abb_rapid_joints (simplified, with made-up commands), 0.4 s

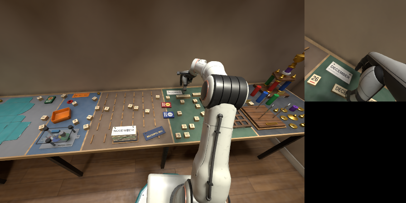R joints 9 34 77 4 38 -31, 812 -73 848, 0 1 -100, 100 5 0, 54, tips 21 15 177, 21 120 178, 8 62 105, -14 57 94, -30 55 85. Torso joints 362. Base. Camera 25 159 1433, 72 2 -70, 3 -100 0
MoveAbsJ [9.4,34.0,77.4,4.1,38.4,-31.1], v10, fine, tool0;
g_MoveTo 54.3;
Set_thumb [21.4,15.3,176.8];
Set_index [21.3,120.1,178.1];
Set_middle [8.4,61.7,105.2];
Set_ring [-13.9,56.7,93.7];
Set_little [-30.0,55.1,84.5];
Set_torso [362.2];
Set_base [0.0,0.0,0.0];

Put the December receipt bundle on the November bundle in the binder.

MoveAbsJ [8.8,36.1,74.7,2.6,38.4,-28.6], v40, fine, tool0;
g_MoveTo 35.0;
Set_thumb [21.6,28.2,162.3];
Set_index [21.5,106.3,165.6];
Set_middle [8.6,61.0,104.7];
Set_ring [-13.9,56.9,94.0];
Set_little [-29.5,55.1,84.5];
Set_base [-0.2,0.2,0.0];
